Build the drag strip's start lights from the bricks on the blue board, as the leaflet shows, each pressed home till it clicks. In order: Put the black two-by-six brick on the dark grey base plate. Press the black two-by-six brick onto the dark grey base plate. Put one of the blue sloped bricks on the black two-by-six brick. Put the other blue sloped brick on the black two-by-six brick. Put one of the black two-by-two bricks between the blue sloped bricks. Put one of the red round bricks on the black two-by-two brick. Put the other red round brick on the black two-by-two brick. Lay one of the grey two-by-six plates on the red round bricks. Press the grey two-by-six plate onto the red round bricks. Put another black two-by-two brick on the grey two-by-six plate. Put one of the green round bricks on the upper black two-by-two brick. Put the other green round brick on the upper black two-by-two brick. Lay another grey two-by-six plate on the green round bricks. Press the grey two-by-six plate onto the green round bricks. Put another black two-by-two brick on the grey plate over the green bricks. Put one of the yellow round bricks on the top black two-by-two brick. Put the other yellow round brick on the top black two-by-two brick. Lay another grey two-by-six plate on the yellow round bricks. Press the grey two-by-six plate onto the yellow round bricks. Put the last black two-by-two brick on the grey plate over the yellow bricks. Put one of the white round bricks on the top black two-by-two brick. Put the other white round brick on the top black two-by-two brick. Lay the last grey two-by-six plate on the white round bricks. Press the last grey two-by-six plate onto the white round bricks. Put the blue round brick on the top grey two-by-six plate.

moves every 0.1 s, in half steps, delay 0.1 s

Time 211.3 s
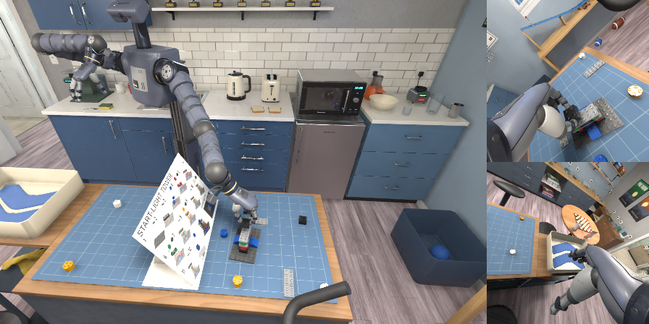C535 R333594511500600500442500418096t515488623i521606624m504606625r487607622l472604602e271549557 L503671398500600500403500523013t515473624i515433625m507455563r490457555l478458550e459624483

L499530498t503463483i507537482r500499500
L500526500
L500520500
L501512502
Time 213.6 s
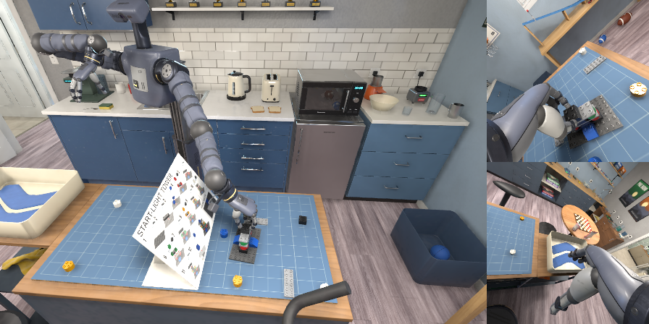C535 R333594511500600500442500418096t515488623i521606624m504606625r487607622l472604602e271549557 L503678398500600500401500516014t515473624i516434625m507455563r490457556l478458550e456623481

hold
hold
hold
hold
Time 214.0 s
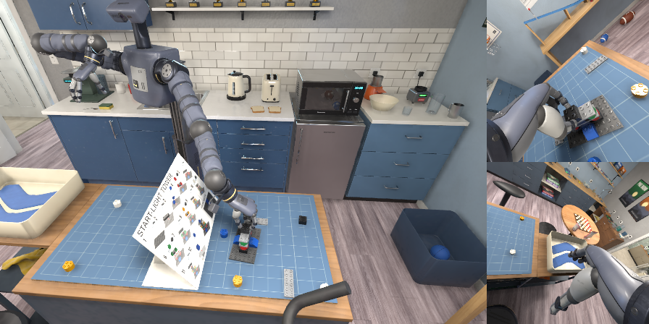C535 R333594511500600500442500418096t515488623i521606624m504606625r487607622l472604602e271549557 L503678398500600500401500515014t515473624i516434625m507455563r490457556l478458550e455622480

L500502500
hold
hold
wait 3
L500510500
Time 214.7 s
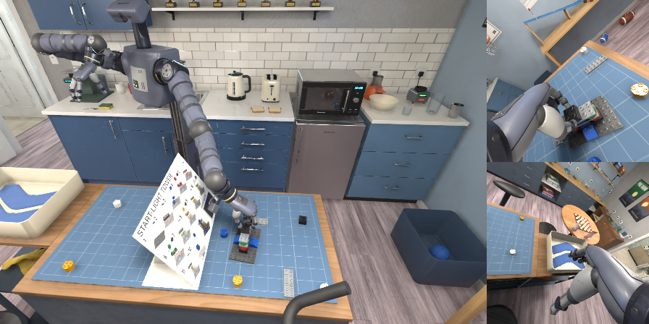C535 R333594511500600500442500418096t515488623i521606624m504606625r487607622l472604602e271549557 L503678398500600500401500516014t515473624i516434625m507455563r490457556l478458550e455622480

L500520500
L500526500t507462484i506536483
L502530499
L502528499
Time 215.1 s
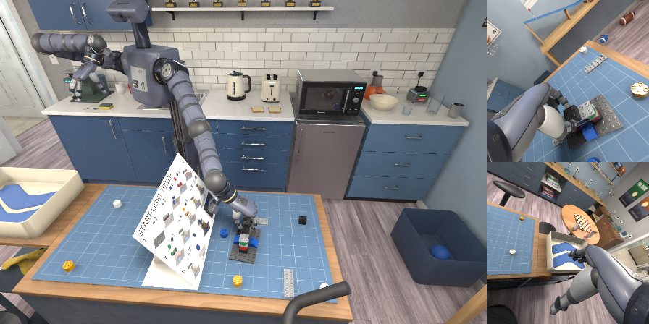C535 R333594512500600500442500418096t515488623i521606624m504606625r487607622l472604602e271549557 L503679398500600500401500516014t514473624i516434625m507455563r490457556l478458550e455622479

L502526499t505462484
L502518499
L500508500t504471490i505528489
L501506502t502490498i502510498
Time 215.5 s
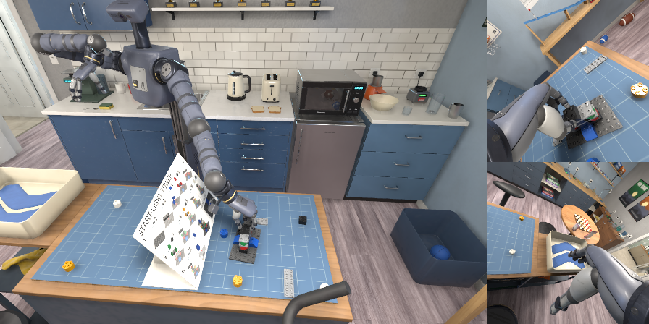C535 R333594512500600500442500418096t515488623i521606624m504606625r487607622l472604602e271549557 L503679398500600499401500516014t513473624i515434625m507455563r490457556l478458550e455621479

Lt500501500i500499500
Lt500501500i500498500
Lt501502500i500497500
L500504500t500503500i500496500
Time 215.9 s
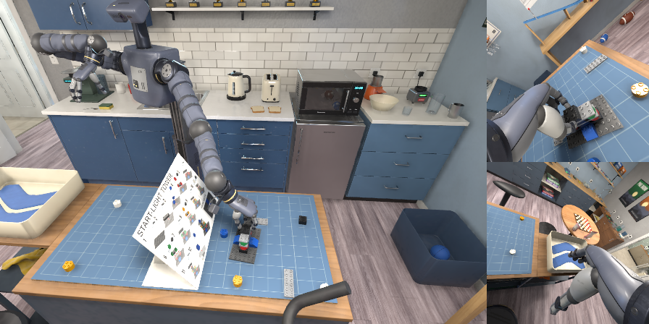C535 R333594511500600500442500418096t515488623i521606624m504606625r487607622l472604602e271549557 L503679398500600500401500516017t513476624i515432625m507455563r490457556l478458550e455622480

Lt501508500i500492500m500501505r500502504l500501503
Lt501506500i500494500m500500506
Lt501503500i500498500m500500507r500502507l501502506
Lm500500506r500500504l500501503
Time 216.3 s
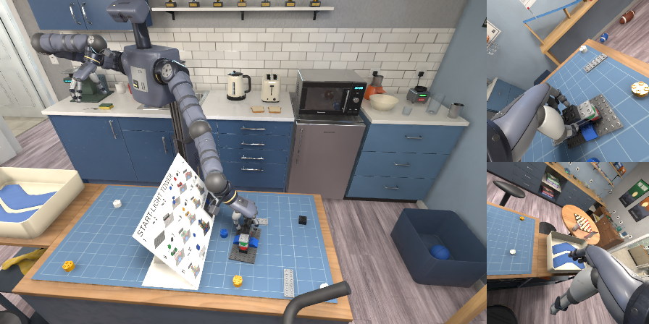C535 R333594511500600500442500418096t515488623i521606624m504606625r487607622l472604602e271549557 L503680398500600501401500515026t514482624i515425625m507456567r490459559l478459553e455622480

Li500501500m500501505r500500502
L500500500r500500502l500500502
hold
Lr500500502
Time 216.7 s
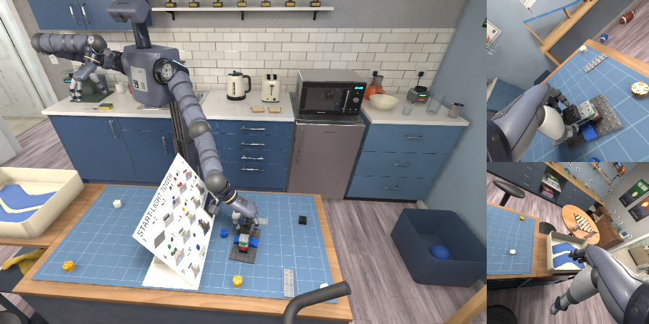C535 R333594511500600500442500418096t515488623i521606624m504606625r487607622l472604602e271549557 L503680398500600500401500515026t515482624i515425625m507457573r490459563l478460556e455622480

Lr500500502l501500502
hold
hold
Lr500501501
L500498500
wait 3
L498482501t501502500i500497500
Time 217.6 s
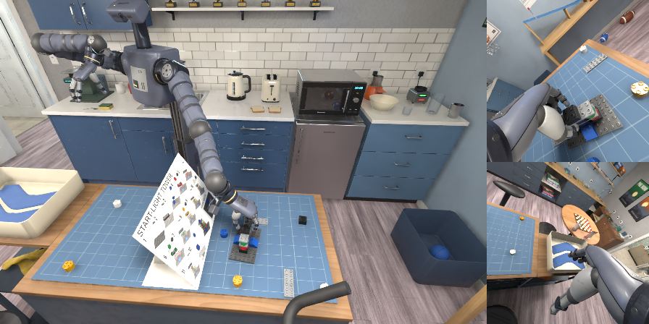C535 R333594511500600500442500418096t515488623i521606624m504606625r487607622l472604602e271549557 L503680398500600500401500515026t515482624i515425625m507457574r490460566l479461559e455622480

L498462501
L501440502t500502500
L501424502
L504408505500498500500
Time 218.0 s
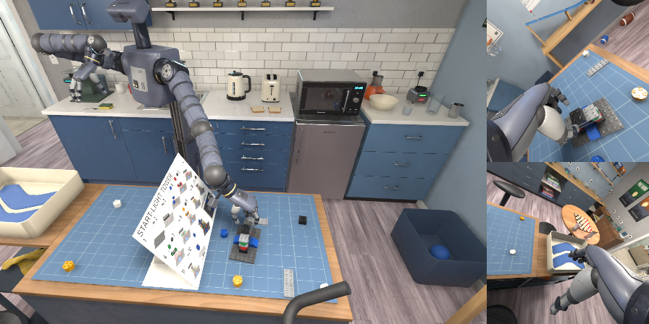C535 R333594511500600500442500418096t515488623i521606624m504606625r487607622l472604602e271549557 L503670398500600500401500515029t515484624i515422625m507457574r490460566l479461559e457623481

L506396508500496500500
L514392514500492500500
L519398518501488502500
L524398520501488502500e525456493
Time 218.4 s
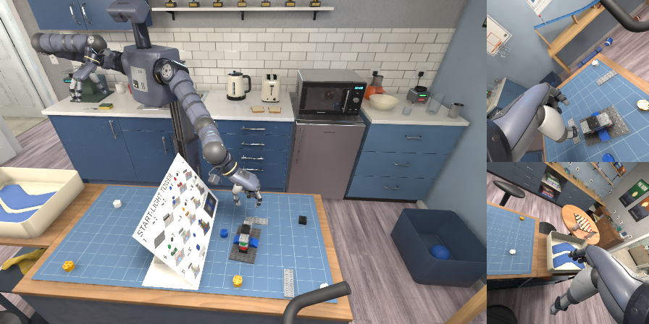C535 R333594511500600500442500418096t515488623i521606624m504606625r487607622l472604602e271549557 L505648401500600500401500511029t515484624i515422625m507457574r490460566l479461559e461619481

L523400522500488500500
L518418519500490500500
L514442514500492500500
L508470507
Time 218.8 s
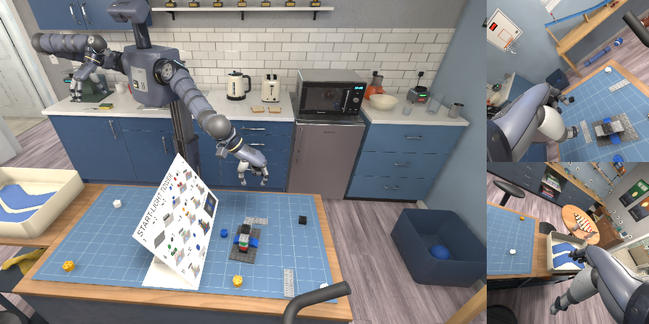C535 R333594511500600500442500418096t515488623i521606624m504606625r487607622l472604602e271549557 L509629405500600500400500503029t515484624i515422625m507457574r490460566l479461559e465610479

hold
hold
L500500500
hold
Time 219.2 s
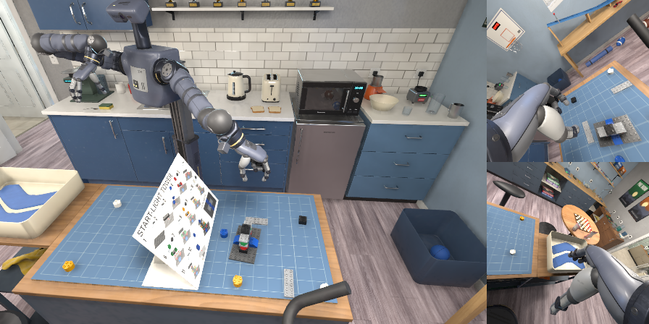C535 R333594511500600500442500418096t515488623i521606624m504606625r487607622l472604602e271549557 L510627405500600500400500502029t515484624i515422625m507457574r490460566l479461559e466608479

B500500495
B500500487
B500500476
L494500499 B500500466
B500500457
